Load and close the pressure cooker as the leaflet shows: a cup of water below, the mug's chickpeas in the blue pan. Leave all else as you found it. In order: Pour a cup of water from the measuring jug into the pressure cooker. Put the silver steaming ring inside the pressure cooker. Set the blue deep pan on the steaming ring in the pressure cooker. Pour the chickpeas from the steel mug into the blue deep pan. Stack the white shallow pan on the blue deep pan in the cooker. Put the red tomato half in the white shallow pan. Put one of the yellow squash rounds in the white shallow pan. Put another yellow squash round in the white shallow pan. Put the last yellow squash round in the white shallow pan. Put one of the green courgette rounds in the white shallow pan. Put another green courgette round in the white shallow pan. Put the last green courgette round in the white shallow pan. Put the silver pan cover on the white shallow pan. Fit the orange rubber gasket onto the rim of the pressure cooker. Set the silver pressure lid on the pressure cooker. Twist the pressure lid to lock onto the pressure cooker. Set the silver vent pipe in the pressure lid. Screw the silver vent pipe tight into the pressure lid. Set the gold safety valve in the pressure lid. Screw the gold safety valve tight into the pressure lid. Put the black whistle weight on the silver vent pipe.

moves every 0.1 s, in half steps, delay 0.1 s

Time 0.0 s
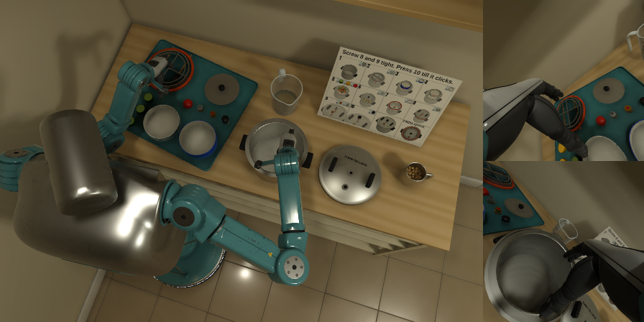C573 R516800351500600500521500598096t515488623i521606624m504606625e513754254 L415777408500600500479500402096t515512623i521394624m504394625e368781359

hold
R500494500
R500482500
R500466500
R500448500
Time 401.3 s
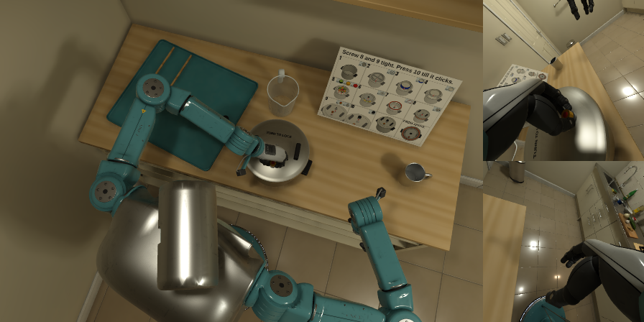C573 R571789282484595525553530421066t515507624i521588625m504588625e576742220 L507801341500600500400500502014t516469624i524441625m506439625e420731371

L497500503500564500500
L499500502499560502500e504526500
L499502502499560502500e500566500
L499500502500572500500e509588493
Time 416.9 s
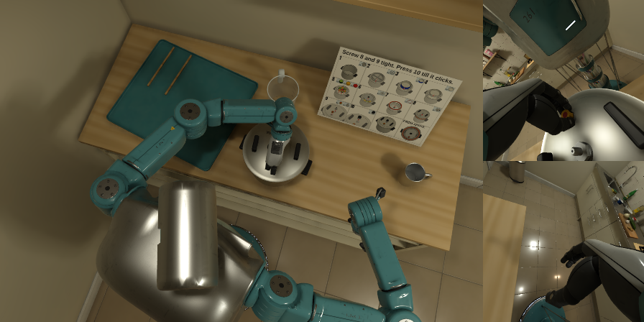C573 R571789282484595525553530421066t515507624i521588625m504588625e576742220 L506801341500600500517500599014t515469624i524441625m506439625e446743357

Lt500498500i500501500m500502500
Lt500501500i500499500m500499500
Lt500501500i500498500m500499500
Lt500502500i500498500m500498500
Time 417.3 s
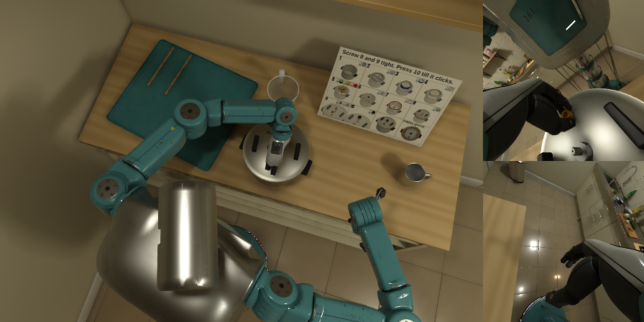C573 R571789281484595525553530421066t515507624i521588625m504588625e576742220 L506801341500600500517500599017t516470625i524440625m506437626e446743357

Lt500502500i500498500m500498500
Lt500506500i500493500m500494499
Lt500504500i500493500m500493499
Lm500496499
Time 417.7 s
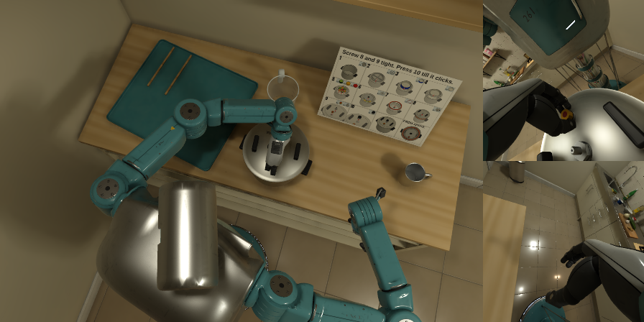C573 R571789282484595525553530421066t515507624i521588625m504588625e576742220 L506801342500600500517500599025t515474625i524435625m506433625e446743357

Lm500499500
L498500499500488500500
L498500499500450500500
L500502500500416500500
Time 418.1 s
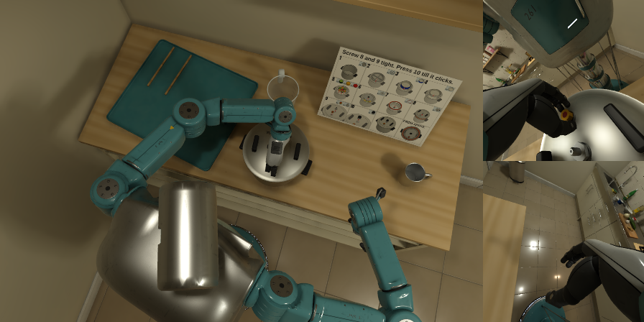C573 R571789281484595525553530421066t515507624i521588625m504588625e576742220 L506801341500600500510500600029t515475624i524431625m506431625e445743358

L498500499500400500500e405500552
L499500497499396497500
L502498496499398497500e418474535
L502498496499404497500e444448525
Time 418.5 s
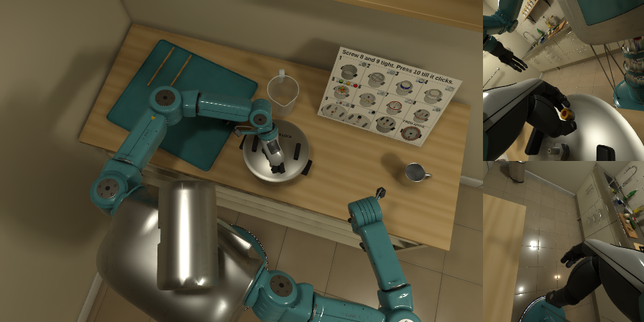C573 R571789282484595525553530421066t515507624i521588625m504588625e576742220 L506802341500600501442499581029t515475624i524431625m506431625e427743368

L501498498498418499500
L501500498498430499500e486442507
L501500498498436499500e502444501
L499500497498436499500
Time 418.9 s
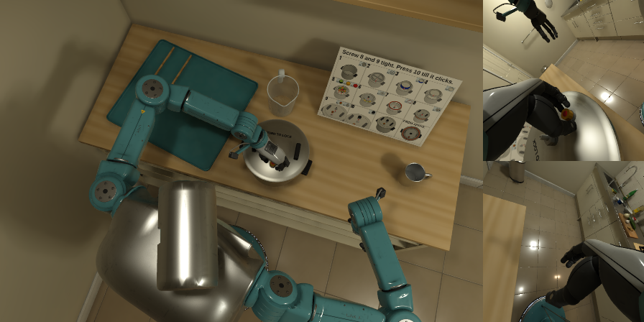C573 R571789282484595525553530421066t515507624i521588625m504588625e576742220 L506802341500600501407499537029t515475624i524431625m506431625e419732371

L501500498498434499500
L503500499498432499500
L504500502500422500500
L504500502500408500500
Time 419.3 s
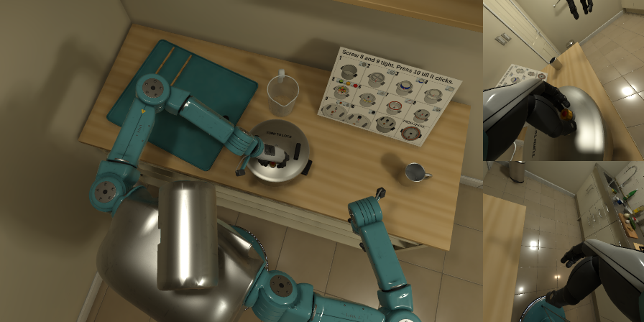C573 R571789282484595525553530421066t515507624i521588625m504588625e576742220 L506802341499600500401499489029t515475624i524431625m506431625e420730371

L504498502501398498500e557530478
L504498502501396498500
L504500502501396498500
L502502501500398500500e579528455
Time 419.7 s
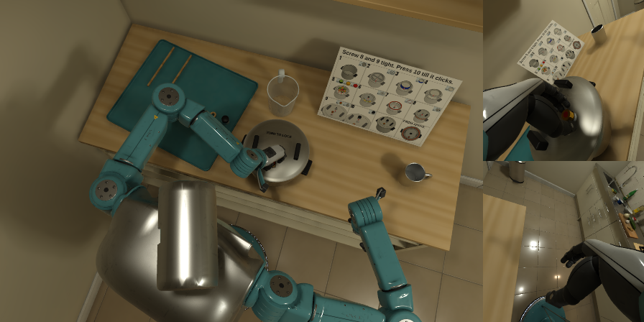C573 R571789281484595525553530421066t515507624i521588625m504588625e576742220 L507801341501600500433500426029t515475624i524431625m506431625e430737367

L500500500501426503500
L498500499501466503500
hold
hold
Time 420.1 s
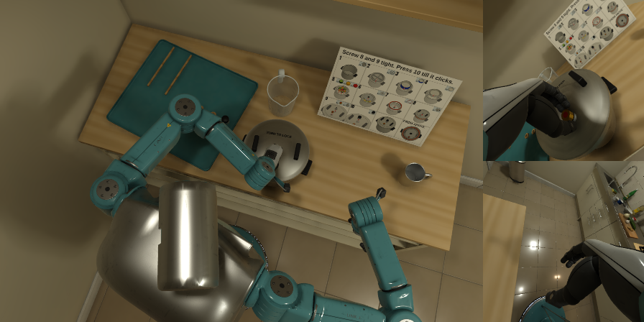C573 R571789281484595525553530421066t515507624i521588625m504588625e576742220 L507801341500600500469500405029t515475624i524431625m506431625e441742360

Lt500498500i500501500m500501500
Lt500494500i500505500m500505500
hold
Lt500495500i500505500m500505500
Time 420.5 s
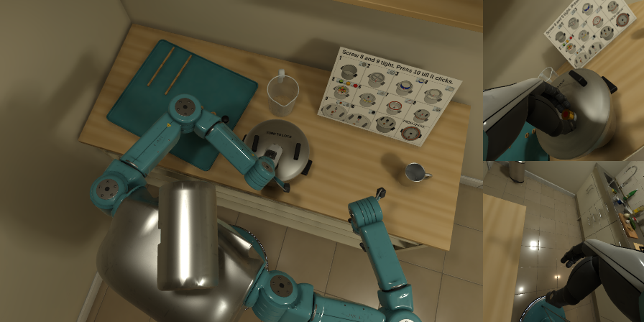C573 R571789282484595525553530421066t515507624i521588625m504588625e576742220 L507801341500600500469500405024t515472625i524434625m506433625e441742360

Lt500496500i500505500m500505500
Lt500501500i500505500m500505500
Li500506500m500505500
Lt500494498i499502499m500502499
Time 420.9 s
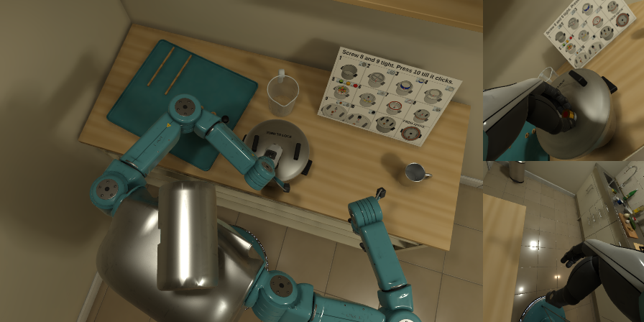C573 R571789282484595525553530421066t515507624i521588625m504588625e576742220 L507801341500600500469500405017t515471625i524439626m506438626e441741360

Lt501486497i499503499m500503498
Lt501480494i498506497m500506496
hold
Li498509497m500509496
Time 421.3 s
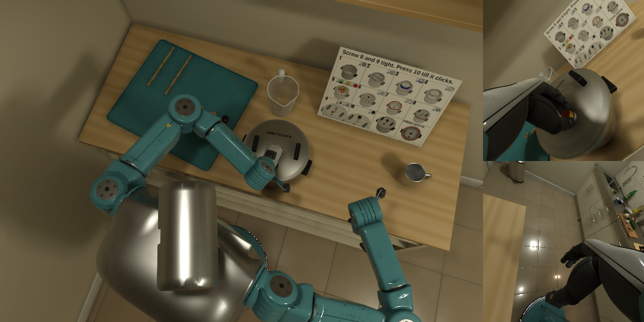C573 R571789281484595525553530421066t515507624i521588625m504588625e576742220 L507801341500600500469500405014t515468624i524439625m506438625e441741360

hold
L502500501500528500500
L500500500500570500500m499508497
L500500500500596500500e431470541
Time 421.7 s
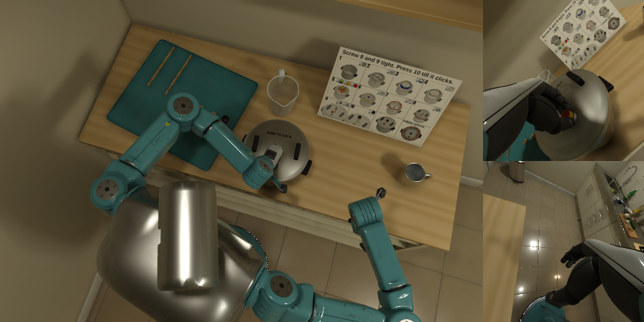C573 R571789281484595525553530421066t515507624i521588625m504588625e576742220 L507802341500600500448500414014t515468624i524440625m507438625e436740363

L498500499500604500500
L498500499500604500500e426470532
L498500499500604500500
L498500499498594499500
